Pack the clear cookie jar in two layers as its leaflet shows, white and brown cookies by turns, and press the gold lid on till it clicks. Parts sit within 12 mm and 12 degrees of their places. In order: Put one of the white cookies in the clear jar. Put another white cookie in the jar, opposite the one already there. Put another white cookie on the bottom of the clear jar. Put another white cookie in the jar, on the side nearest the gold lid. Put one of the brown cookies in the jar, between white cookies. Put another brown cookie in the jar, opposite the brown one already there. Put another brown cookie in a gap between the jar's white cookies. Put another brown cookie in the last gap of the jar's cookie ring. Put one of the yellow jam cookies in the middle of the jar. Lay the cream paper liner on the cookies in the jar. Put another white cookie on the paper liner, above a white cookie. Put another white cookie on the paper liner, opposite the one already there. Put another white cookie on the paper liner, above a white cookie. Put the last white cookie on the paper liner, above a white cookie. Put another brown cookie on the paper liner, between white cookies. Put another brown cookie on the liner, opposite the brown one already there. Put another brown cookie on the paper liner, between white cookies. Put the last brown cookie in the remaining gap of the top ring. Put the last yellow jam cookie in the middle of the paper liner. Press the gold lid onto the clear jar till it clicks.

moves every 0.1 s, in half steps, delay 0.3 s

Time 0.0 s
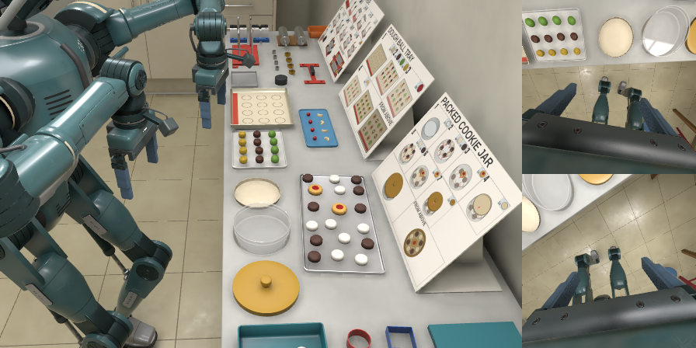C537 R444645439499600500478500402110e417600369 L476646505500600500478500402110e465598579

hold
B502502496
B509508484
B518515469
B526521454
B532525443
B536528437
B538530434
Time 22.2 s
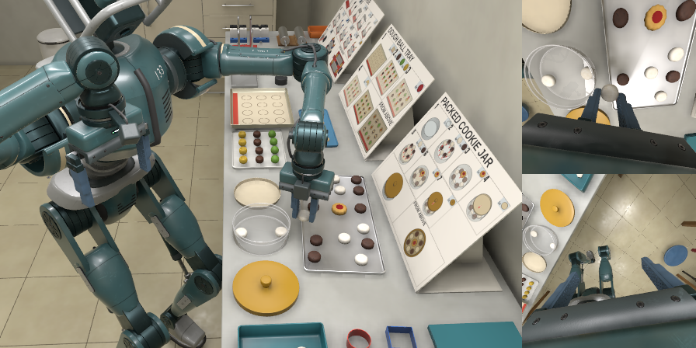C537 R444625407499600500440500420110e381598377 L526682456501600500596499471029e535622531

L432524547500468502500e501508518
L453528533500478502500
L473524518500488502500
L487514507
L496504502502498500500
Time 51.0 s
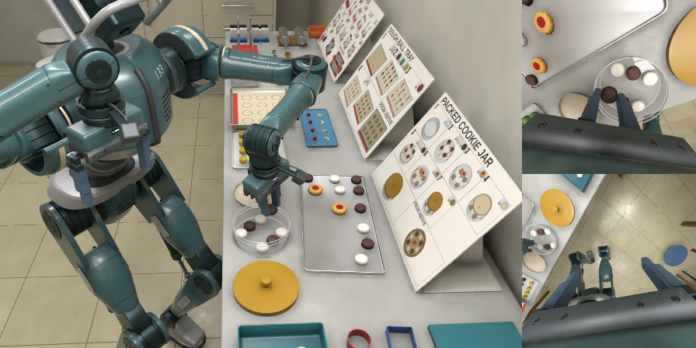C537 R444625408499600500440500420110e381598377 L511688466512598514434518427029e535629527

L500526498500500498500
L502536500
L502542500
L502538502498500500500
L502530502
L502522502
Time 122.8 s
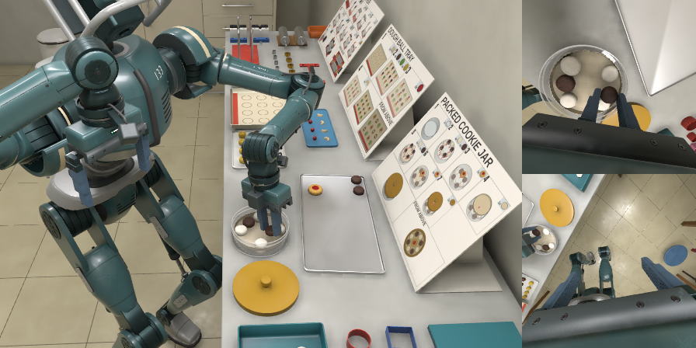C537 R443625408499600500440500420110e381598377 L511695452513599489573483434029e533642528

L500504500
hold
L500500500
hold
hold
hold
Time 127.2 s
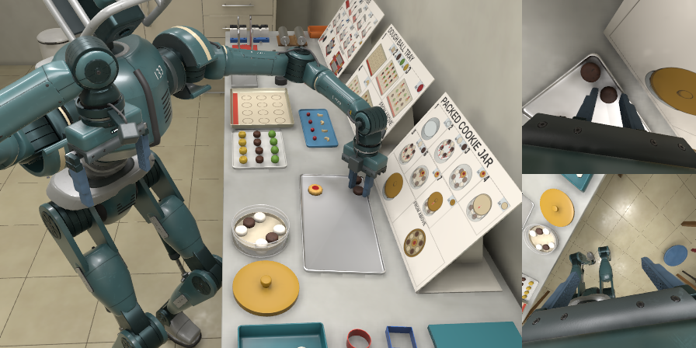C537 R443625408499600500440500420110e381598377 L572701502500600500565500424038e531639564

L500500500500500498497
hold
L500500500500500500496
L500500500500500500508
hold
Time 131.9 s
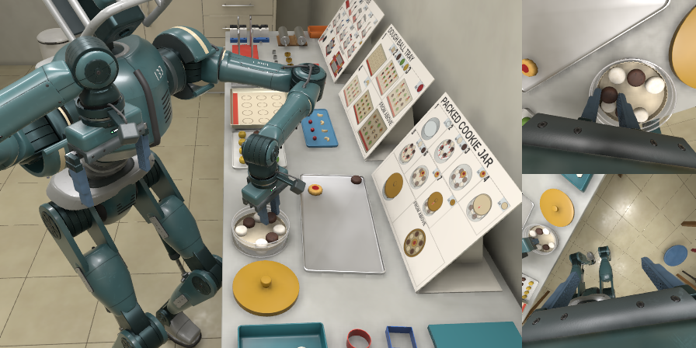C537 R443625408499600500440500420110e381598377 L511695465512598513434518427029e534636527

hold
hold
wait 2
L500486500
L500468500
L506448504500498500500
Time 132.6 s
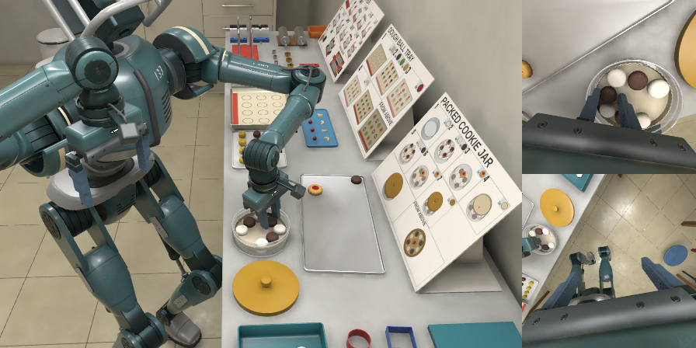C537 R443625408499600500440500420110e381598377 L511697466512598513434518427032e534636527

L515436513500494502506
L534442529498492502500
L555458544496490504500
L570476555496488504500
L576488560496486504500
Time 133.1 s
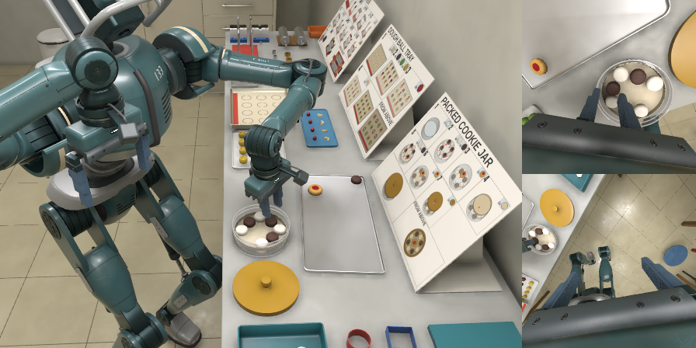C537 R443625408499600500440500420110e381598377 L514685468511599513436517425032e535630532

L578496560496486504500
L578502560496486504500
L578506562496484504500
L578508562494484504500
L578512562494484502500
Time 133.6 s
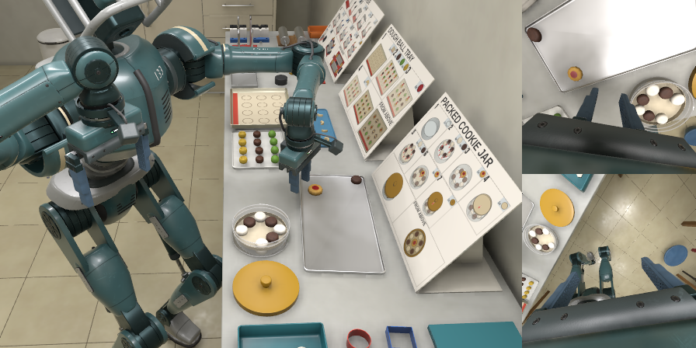C537 R443625408499600500440500420110e381598377 L533680483506599509445511417038e534629555

L578514560494486502500
L578518560496486502500
L576524560496486502500
L572532555496488502500
L563538549496490502500e493502516
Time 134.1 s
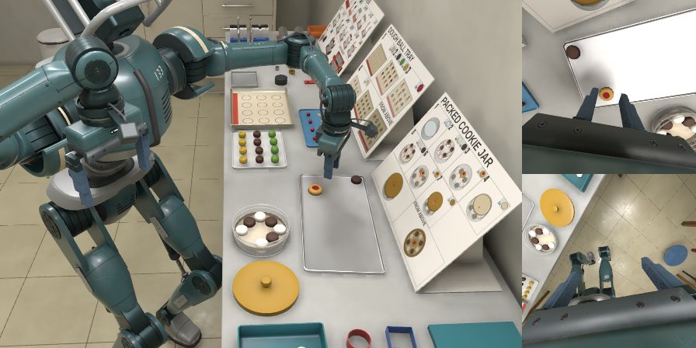C537 R443625408499600500440500420110e381598377 L555683500502600504457505410038e530630570

L544532533496492500500
L527522520498494498500
L511512509
hold
L500502500
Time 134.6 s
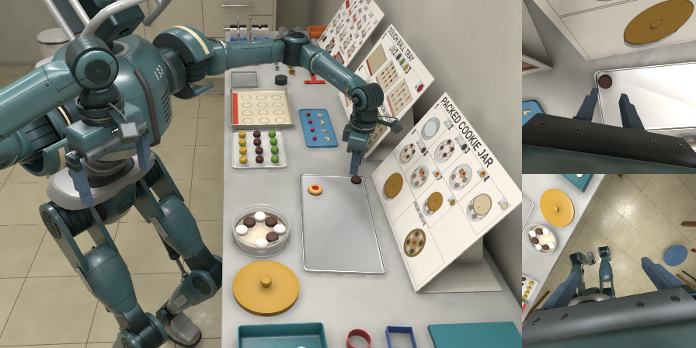C537 R443625408499600500440500420110e381598377 L571692513500600500466500406038e528631574

hold
hold
L500508500
L500518500
L500530500498500502500
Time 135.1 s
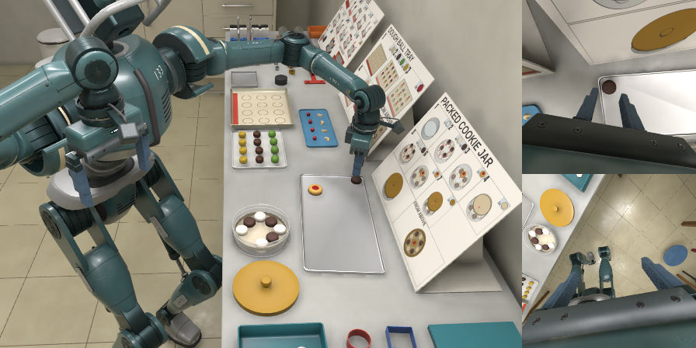C537 R443625408499600500440500420110e381598377 L572693514501600501467501406038e528632574

L500536500
L500530500
L500518498
L500508498
L500502500
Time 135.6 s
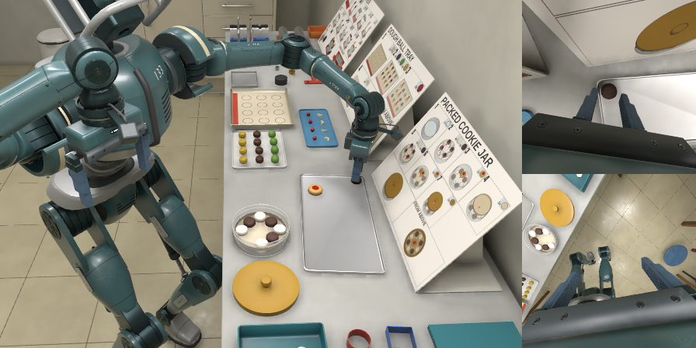C537 R443625408499600500440500420110e381598377 L572700514500600500467500406038e528634573

hold
L500500500500500500490
hold
L500500500
hold
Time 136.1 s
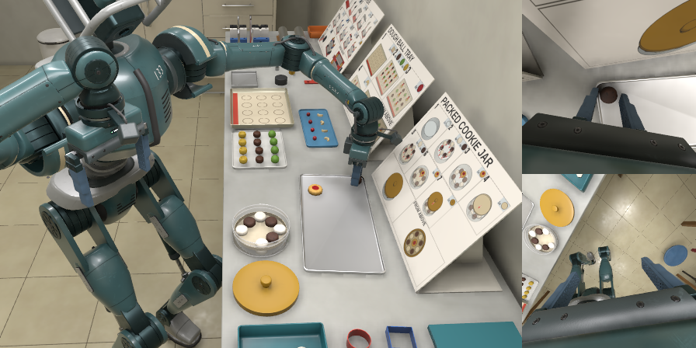C537 R443625408499600500440500420110e381598377 L572701514500600500467500406037e528634573

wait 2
L500484500
L496464498
L481446483498504500500
L460438467498508502500
L440446449498510502500
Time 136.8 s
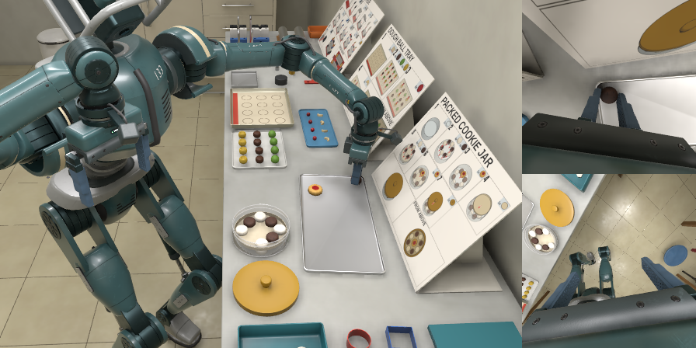C537 R443625408499600500440500420110e381598377 L572699514500600500467500406029e528633573

L424460436496512502500
L419474432496512504500
L415480428494514504500e512496473
L415486428494514504500e515492463
L415490430496514504500
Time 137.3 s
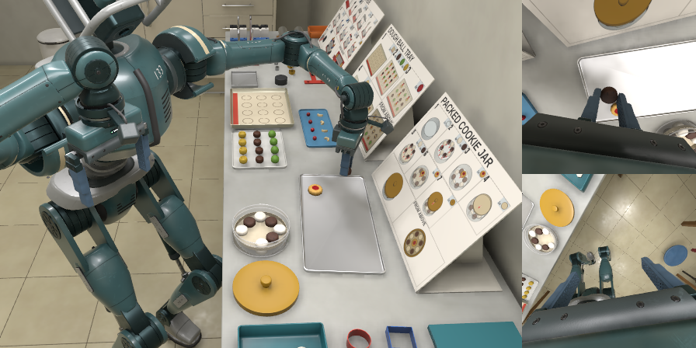C537 R443625408499600500440500420110e381598377 L557685501499600497459497409029e529631571

L413490429496514504500
L413492429494514504500
L415496430494514506500
L415498430496514506500
L415500428496512504500
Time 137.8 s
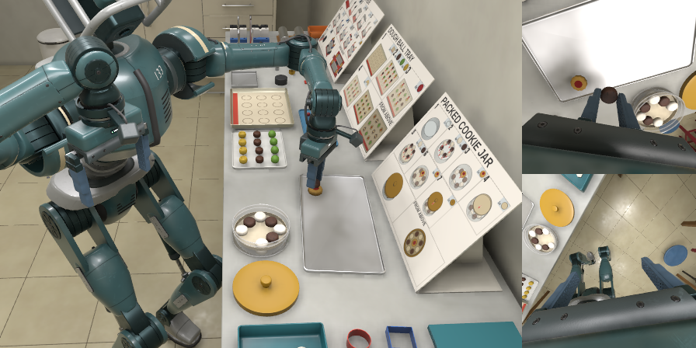C537 R443625408499600500440500420110e381598377 L533682481496600493447491415029e533630558

L415506430494512504500
L419516432494512504500
L424524438496510504500e495514425
L445526454498508502500e494510443
L466522471498506502500
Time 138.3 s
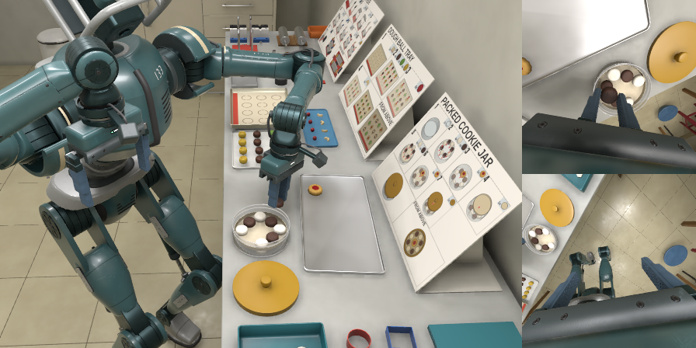C537 R443625408499600500440500420110e381598377 L510682462491599489438485423029e535634537

L485512489
L496504498
hold
hold
L502514500
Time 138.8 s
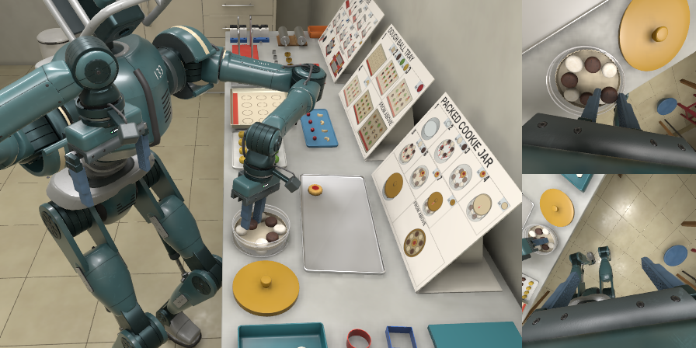C537 R443625408499600500440500420110e381598377 L499688453489599488434483427029e534636528

L502528500
L502534498
L498532496
L496528498
L498520500498500500503
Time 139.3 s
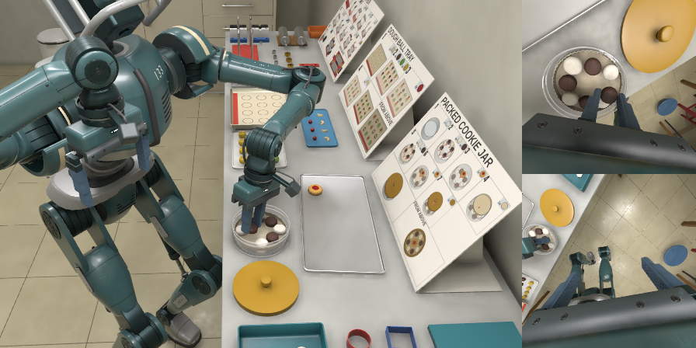C537 R443625408499600500440500420110e381598377 L500693452488599488434483427029e534638529

L500510498
hold
hold
hold
L500482502
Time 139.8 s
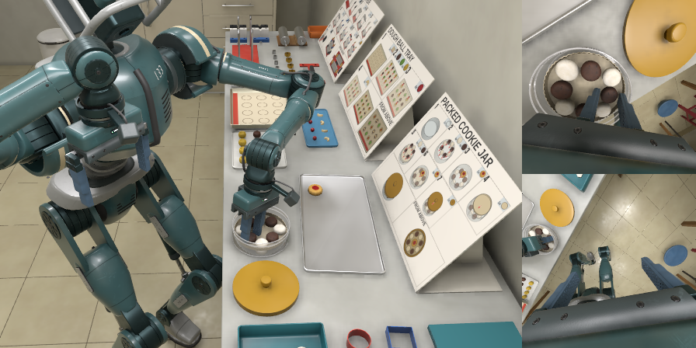C537 R443625408499600500440500420110e381598377 L499697452489598487434483427032e533641528

L502462502502498500500
L509442509502494498500
L518430521502490498516
L541440547504484496500
L559464569506480496500
L570484579506478496500
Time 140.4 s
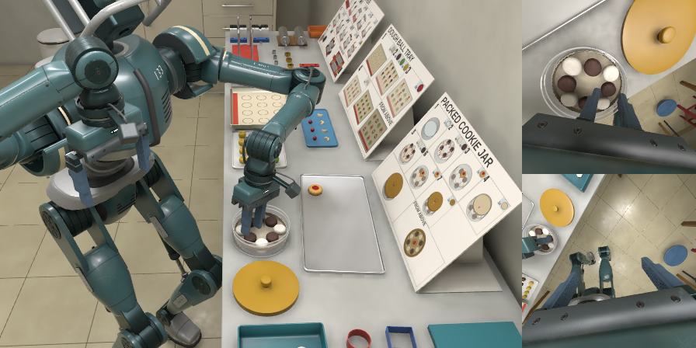C537 R443625408499600500440500420110e381598377 L501688453490599487436484425032e534635531

L574496584508476495500
L574506586508474495500
L574512588508474497500
L572518588508476497500e480494579
L572524584508476497500e479492571
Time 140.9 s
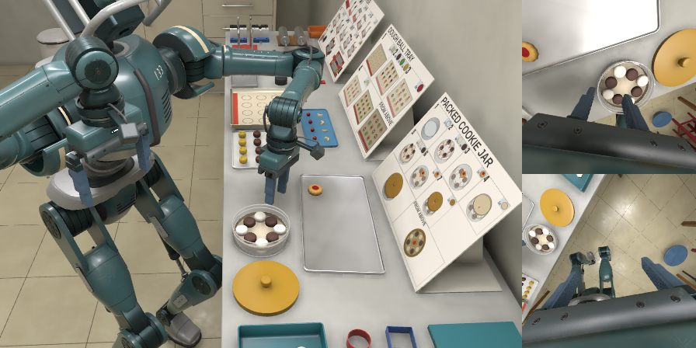C537 R443625408499600500440500420110e381598377 L518681473496600492452491413048e534631554

L568534579508476497500
L561542573508478497500
L542538551506486498500
L526530532504492500500
L513516513502496498500
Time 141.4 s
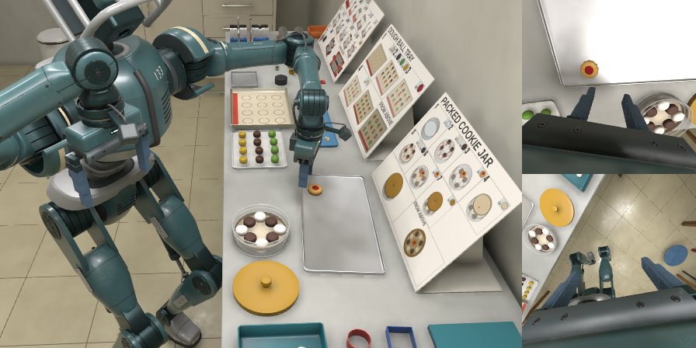C537 R443625408499600500440500420110e381598377 L537688497500600498474498403048e528631573

hold
L500500500500500500500
L498500500
L500502500
L500510498
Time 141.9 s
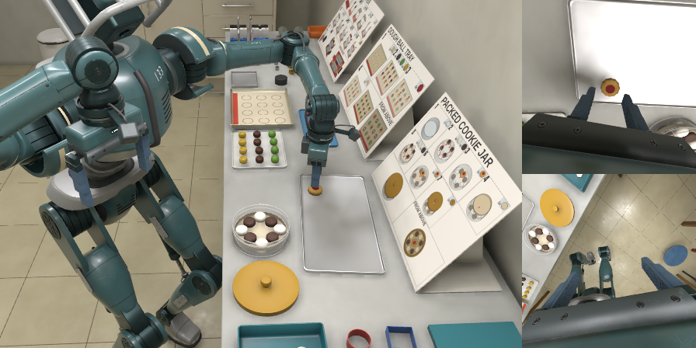C537 R443625408499600500440500420110e381598377 L542693503500600501479501402048e527632575

L500520498
L500530498
L500534496498500500500
L498530498
L500520500
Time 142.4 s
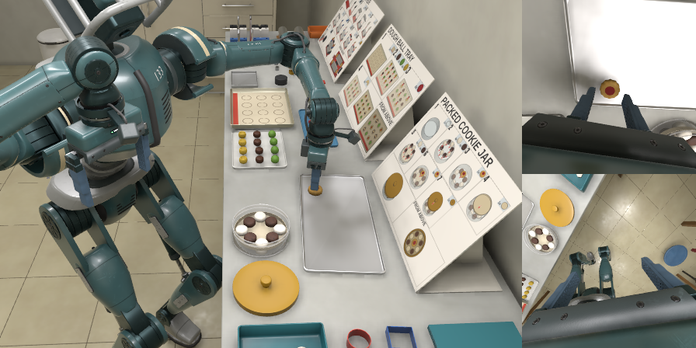C537 R443625408499600500440500420110e381598377 L542697502500600501480501402048e527633575

hold
L500502500
L500500500500500500490
hold
hold
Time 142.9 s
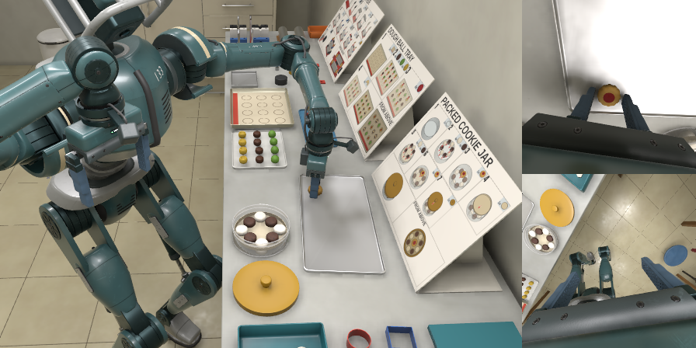C537 R443625408499600500440500420110e381598377 L542702502500600500479500402048e527635574

L500500500500500500497
hold
hold
L500500500500500500496
L500500500500500500508
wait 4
L500482500
L498462496
L485440481500496500500
L469428464502492500500
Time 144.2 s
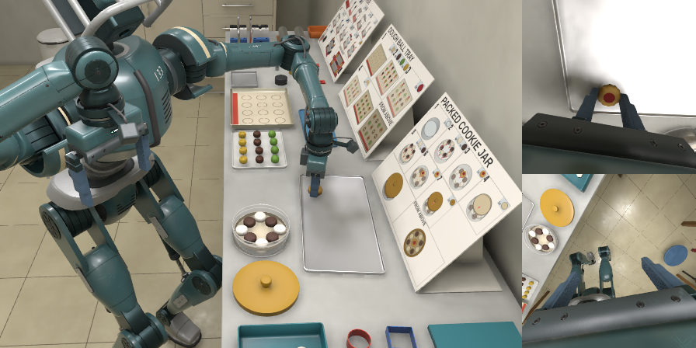C537 R443625408499600500440500420110e381598377 L542701502500600500479500402039e527634574

L450438444502488500500
L437458427500486500500e525490430
L432472419500486500500e526492420
L428482416500486502500e523492409
L428488418500486502500
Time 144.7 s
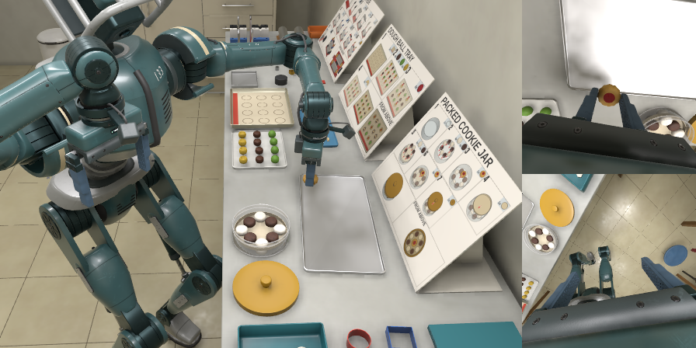C537 R443625408499600500440500420110e381598377 L534686492501600501487501401039e531631564

L428494416500486500500
L428510418500488500500
L435522425498488500500
L456528447498492500500
L474528472500496500500
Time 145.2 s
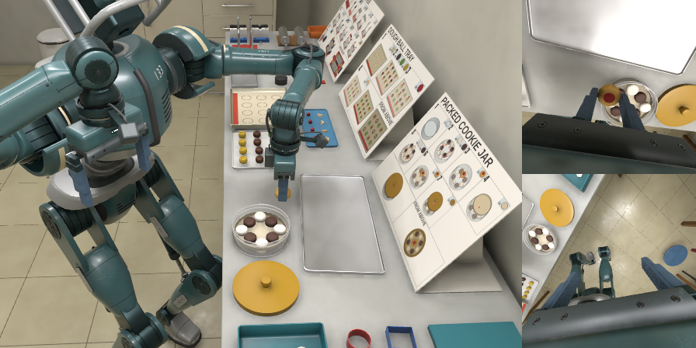C537 R443625408499600500440500420110e381598377 L514682469500600501500501400039e535631537

L489518487
hold
hold
hold
L500512500498500500500
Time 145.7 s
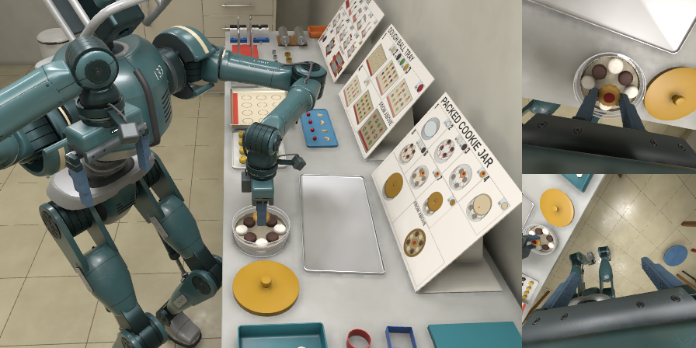C537 R443625408499600500440500420110e381598377 L505688459500600501505501400039e534634527

L500524500
L500528500
L500524500
L500516500
hold
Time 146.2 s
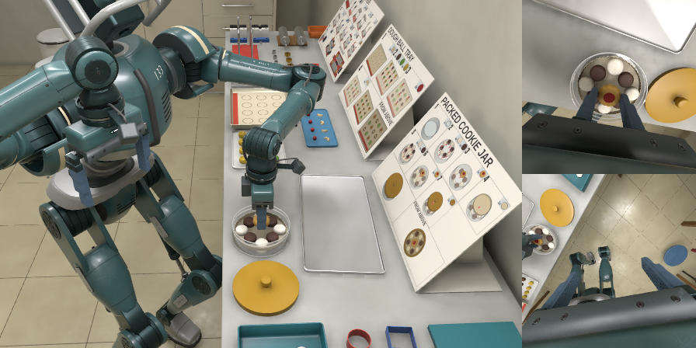C537 R443625408499600500440500420110e381598377 L505692459500600500505500400039e534636528

hold
hold
L498504500
L498510498
L500514498500500502500
L500514500
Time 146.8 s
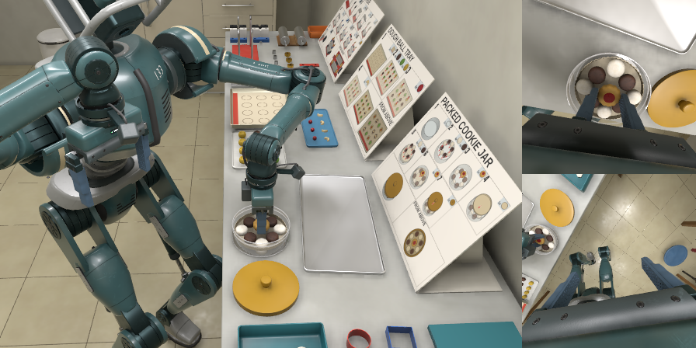C537 R443625408499600500440500420110e381598377 L505695459500600500505500400039e534637528

L500512502
L500510500500500500510
L500506500500500500503
L500502500
hold
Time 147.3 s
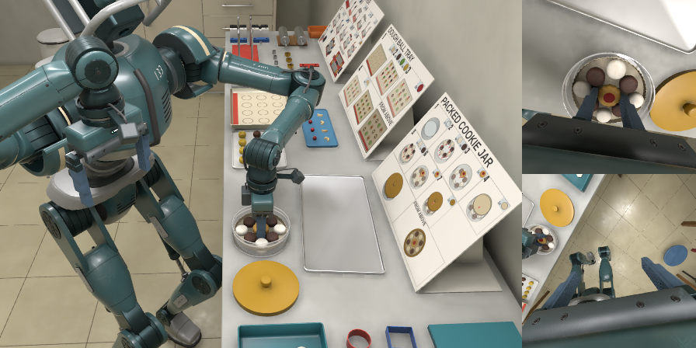C537 R443625408499600500440500420110e381598377 L505698459499600500505500400039e533639528

hold
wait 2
L500488500
L500470500
L500448496
L501434488500500500503
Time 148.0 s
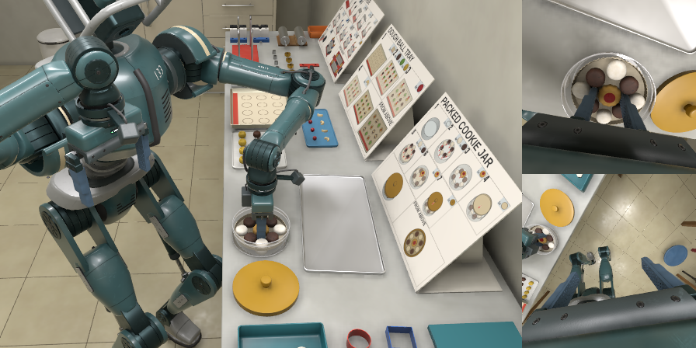C537 R443625408499600500440500420110e381598377 L505697459499600500505500400042e533639528

L500442468
L502458446
L504478424500500498500
L505490408
L505502404
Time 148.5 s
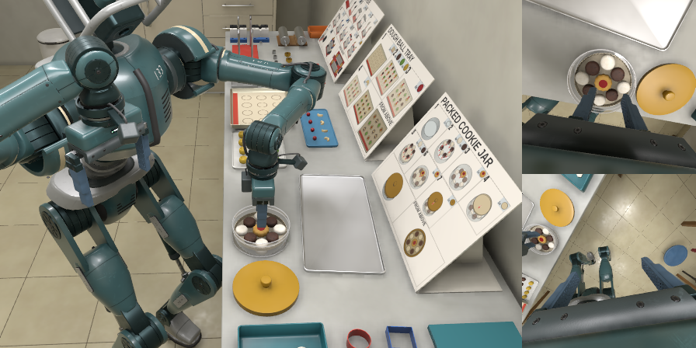C537 R443625408499600500440500420110e381598377 L505683452499600500505500400045e533632521

L505512406
L504524412
L504532424
L504532446
L502528470
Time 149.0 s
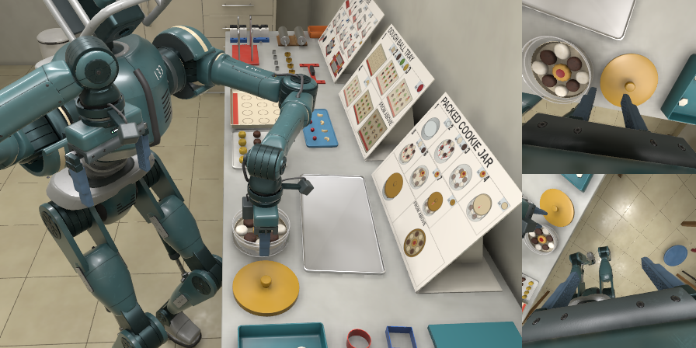C537 R443625408499600500440500420110e381598377 L507684427500600501505501400045e524632499

L501516488
hold
L502500500
hold
L502502500
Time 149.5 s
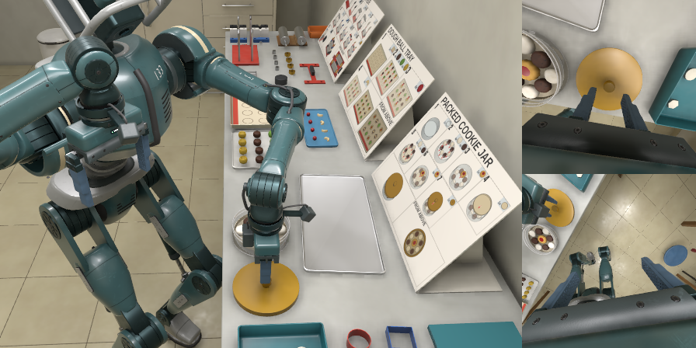C537 R443625408499600500440500420110e381598377 L507690419500600500505500400045e519634493

L502512500
L504524500
L504536500
L502542500
L502536500
L502524498500500498500
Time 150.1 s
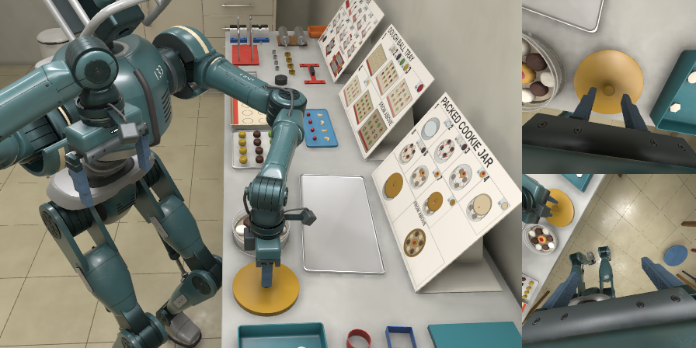C537 R443625408499600500440500420110e381598377 L508694419500600500505500400045e519636493

L500514500
hold
hold
L500498500500500500467
hold
